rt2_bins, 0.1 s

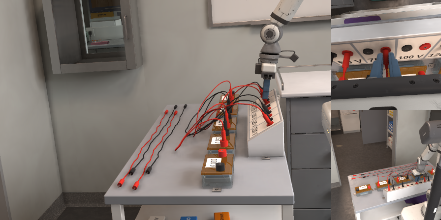R 370 -35 127, 13 1 -99, -3 100 0, 11. Camera 351 1624 516, 22 -94 -25, -97 -21 -9

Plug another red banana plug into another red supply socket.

0 129 128 130 128 129 128 255
